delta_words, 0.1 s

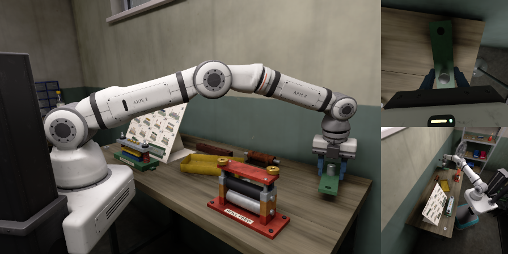R 429 354 690, 7 99 11, 83 1 -55, 47. Base. Camera 402, -1 25 97, 100 5 0

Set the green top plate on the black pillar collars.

R left 44 up 34 away 17 ccw 6 close 10 B500500500
